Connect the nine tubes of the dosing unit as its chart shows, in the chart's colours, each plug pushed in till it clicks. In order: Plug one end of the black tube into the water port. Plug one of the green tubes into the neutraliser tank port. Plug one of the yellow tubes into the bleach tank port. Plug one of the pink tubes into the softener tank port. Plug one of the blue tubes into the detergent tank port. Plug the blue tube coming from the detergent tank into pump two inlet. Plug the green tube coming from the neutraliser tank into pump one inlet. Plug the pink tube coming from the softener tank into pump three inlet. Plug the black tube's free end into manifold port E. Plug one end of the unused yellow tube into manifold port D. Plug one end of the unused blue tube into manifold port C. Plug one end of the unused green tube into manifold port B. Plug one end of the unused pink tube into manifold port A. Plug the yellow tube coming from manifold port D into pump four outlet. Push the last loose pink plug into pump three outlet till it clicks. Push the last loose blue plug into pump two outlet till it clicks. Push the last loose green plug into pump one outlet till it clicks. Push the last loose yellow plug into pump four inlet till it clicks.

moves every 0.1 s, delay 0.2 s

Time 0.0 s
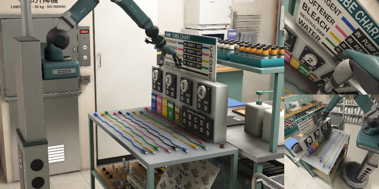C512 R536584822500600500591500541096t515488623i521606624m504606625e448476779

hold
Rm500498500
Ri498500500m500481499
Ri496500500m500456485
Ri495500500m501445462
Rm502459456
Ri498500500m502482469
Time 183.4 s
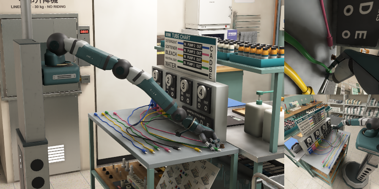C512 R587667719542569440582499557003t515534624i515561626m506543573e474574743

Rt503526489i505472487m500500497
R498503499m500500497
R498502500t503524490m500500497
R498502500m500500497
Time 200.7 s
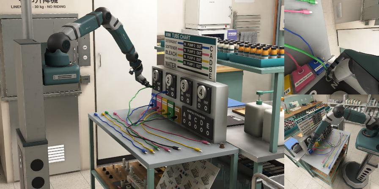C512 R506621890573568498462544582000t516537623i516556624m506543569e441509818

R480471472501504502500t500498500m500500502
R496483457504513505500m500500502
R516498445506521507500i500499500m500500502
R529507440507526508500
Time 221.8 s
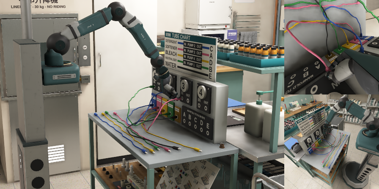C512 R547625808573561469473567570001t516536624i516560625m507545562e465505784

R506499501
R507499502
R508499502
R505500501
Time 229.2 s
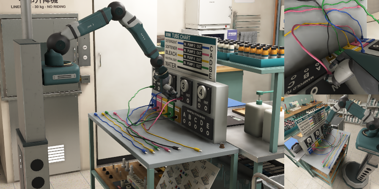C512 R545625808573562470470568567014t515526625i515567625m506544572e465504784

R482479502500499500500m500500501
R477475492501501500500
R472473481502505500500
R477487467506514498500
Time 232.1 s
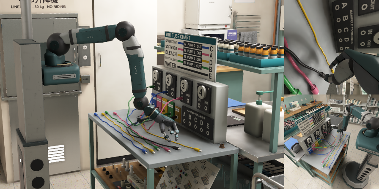C512 R536660728530579447587500549013t515527625i515567625m506543574e478531741

R503511494500501500500
R502508495
R502506495
R502505497
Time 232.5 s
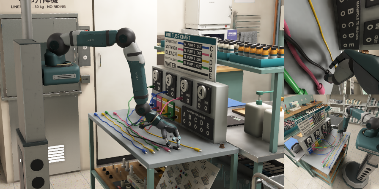C512 R538666724529579446588500548013t515527625i515567625m506543574e479537740

R501504498500500500500
hold
Rt502500500
Rt502502500
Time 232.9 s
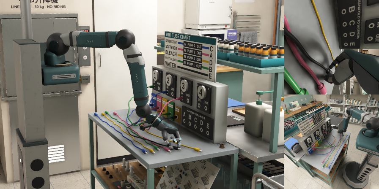C512 R539667723530579446588500547012t514527624i515566625m506543574e479538739

Rt501505500i500496500
hold
Rt501506500
Rt502505500i501495500
Rt502505500
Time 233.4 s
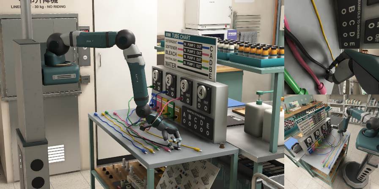C512 R539667723530578446588499547008t514531625i515564625m506543574e479538739

Rt502506500i501495500
Rt501507498i501493498
Rt503517494i503483494m500500497
Rt504525489i505473488
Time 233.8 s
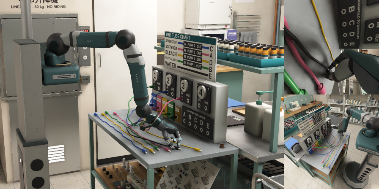C512 R539667723530578446588499547003t514535625i515563626m506543574e479538739

Rt504525488i506471487m500500497
Rt503525489m500500497
R498502499m500500497
Rt503524490m500500497
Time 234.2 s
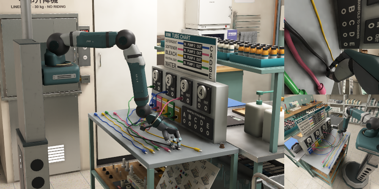C512 R539667723530578446588499547000t515538623i515563625m506544571e479538739

R498500499m500500497
R498499499
R499498499i505471487m500500497
R500496499t501517494i504478492m500500497
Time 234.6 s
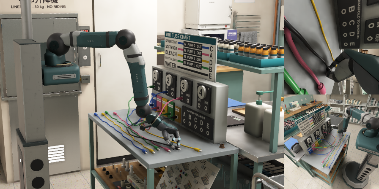C512 R539666723529579446588500547001t515537624i515562625m507544567e479537739

R500495500t500509497i502485495m500500497
R500496500t500510497i501486495m500501498
Rm500501498
hold
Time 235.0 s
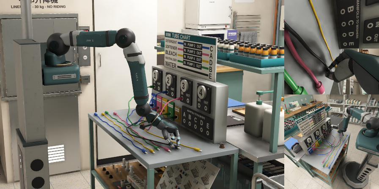C512 R539665723529579446588500547003t515535624i515561625m507545563e478536739

hold
R498490502
R496479504499499500500
R494468507497496501500
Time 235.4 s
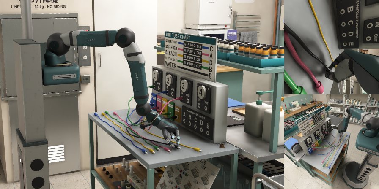C512 R538664723529579446588500547003t514535624i515561625m507545562e478534739

R494463509493492503500
R497465510486485506500t501514495i502486495
R502473509480479508500t502517494i503483494
R505482507477476509500t501515495i502485495
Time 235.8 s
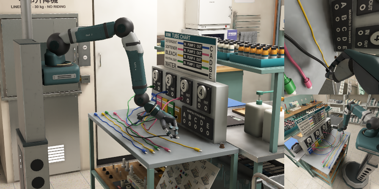C512 R537649727533574441581509557003t514535624i515561625m507545562e476520742

R507488506475474509500t501512496i502487496
R508491506475473509500
R508491506475473509500t501513495i503485495
R507490505475472508500t500512496i502486495
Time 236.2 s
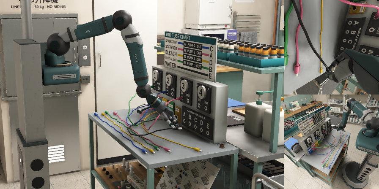C512 R540643729549556433553541574003t515536624i515562625m507545562e474514746

R507490505475472508500
R508491504476472508500
R510493505477473508500
R517503508482476507500
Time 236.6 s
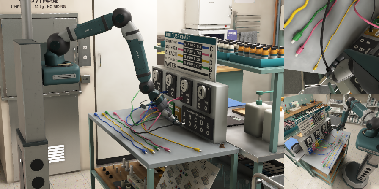C512 R544638732570540441517571568003t515536624i515562625m507545562e473512748

R525515511487482505500
R530525513494489503500
R531529514499495502500t500513496i503485495
R529528514t500516495i503482494
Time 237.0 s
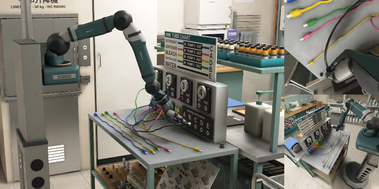C512 R553643736582535454495584554003t515536624i515562625m507545562e476519750

R527525514502500501500t501518493i504479492
R524520513502500501500t501521492i504477491
R521514511502500501500t501523490i504474488
R518509509t502525489i503472487
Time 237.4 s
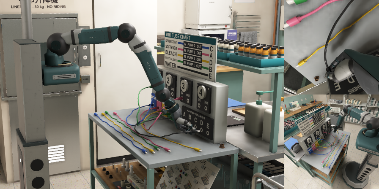C512 R565653742581537456493583556002t515536624i518561626m507545562e480534753

R515506508501500500500t502519493i500478491
R509503505t503511497i500486495
Rt503510497i501486495
hold
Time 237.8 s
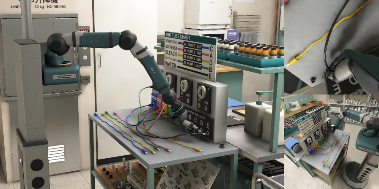C512 R571657745581538456492582557002t514536624i516561625m507545562e480540754

hold
R500500501
hold
R500500500499498499500
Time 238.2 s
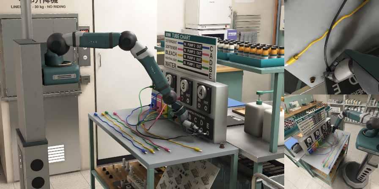C512 R571656745581538456492582557003t516536624i515561625m507545562e480540755

R501500501496495498500
R502501501494492498500
R503501502494492498500
R503501502495494498500t499512496
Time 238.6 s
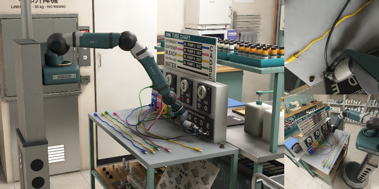C512 R572657745585535460491584553003t516536624i515561625m507545562e480541755

R503501502497496498500
R503500501
R503500501
R504500501
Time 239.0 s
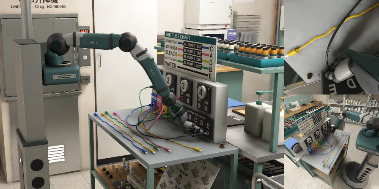C512 R573657746588531463490587548002t515536624i515561625m507545562e480542755

R504500502
R503499502t500513496i503485495
Rt500511496i502487495
R501499500
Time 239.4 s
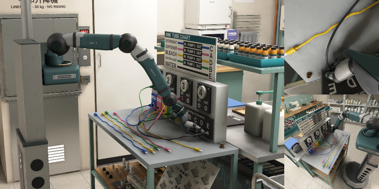C512 R575657747588531464490587548002t514536624i516561625m507545562e480543755

hold
hold
hold
hold
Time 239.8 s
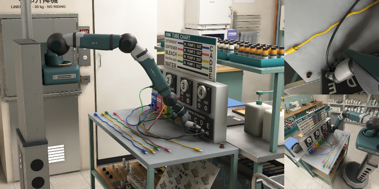C512 R575657747588531464490587548003t514535624i516560625m507545562e480543755

hold
hold
hold
R500500500
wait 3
Rt502512496i502488496
hold
hold
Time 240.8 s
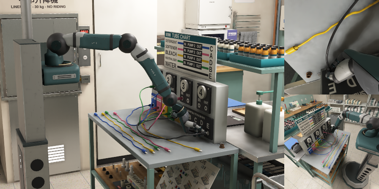C512 R575657747588531464490587548003t514535624i516560625m507545562e480543755

hold
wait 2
R502500500t501513496i502487496
hold
R502500500
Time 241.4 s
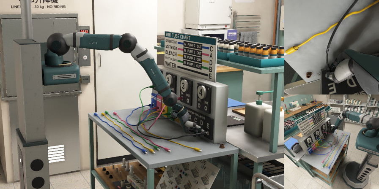C512 R575657747588531464490587548003t514535624i516561625m507545562e480543755

Rt502517495i503483494
R502499500t502520493i503479492
R502499500t502523491i504476490
R503500500t503525489i505474488
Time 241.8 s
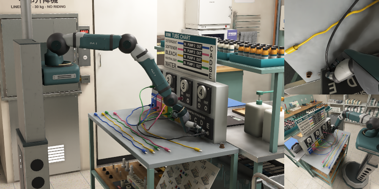C512 R575657747588531464490587548002t514536624i515561625m507545562e480544755

R504500501t504528487i505471486
R505501501t505529486i503470485
R505500501
R503500501
